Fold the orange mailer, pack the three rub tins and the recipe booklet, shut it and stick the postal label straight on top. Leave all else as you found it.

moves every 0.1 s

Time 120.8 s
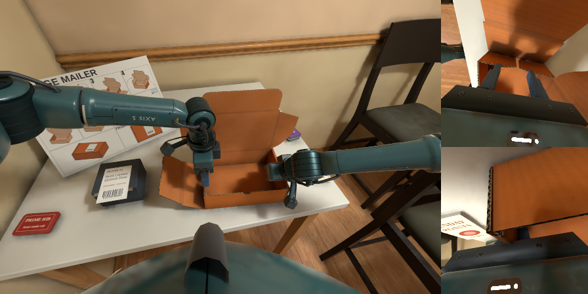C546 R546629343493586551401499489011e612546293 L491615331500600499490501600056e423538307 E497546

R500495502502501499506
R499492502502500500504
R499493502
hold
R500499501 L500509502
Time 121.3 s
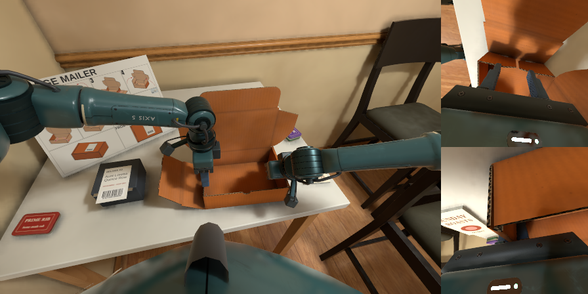C546 R546626342496585552401502490009e612545293 L490615331500600499490501600056e423538307 E497546

R500500501
R500504501
R500508501501500502505
R500511501
R500511501
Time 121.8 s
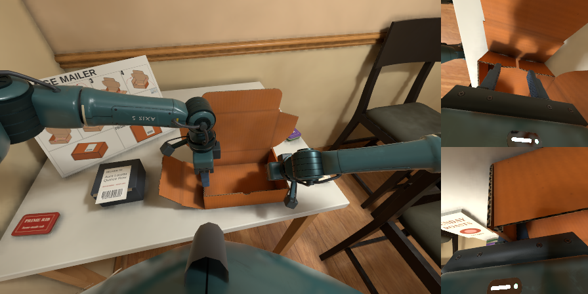C546 R546628343494585552401500489009e612546293 L491615331500600500490500600056e423538307 E497546

R500513500
R500515500
R500515500
R500515500
hold
hold
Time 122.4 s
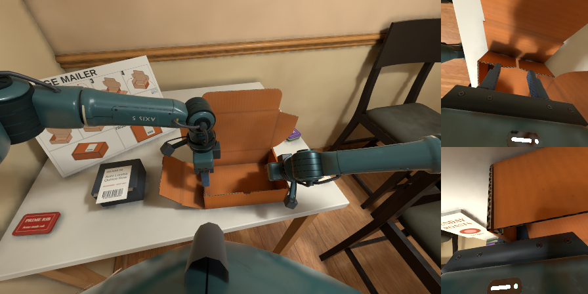C546 R546628343494585553401500489009e612546293 L491615332500600500490500599056e423538307 E497546

R499517500500500500510e495506504
R499519500
hold
R500516501501501499489
R500516501
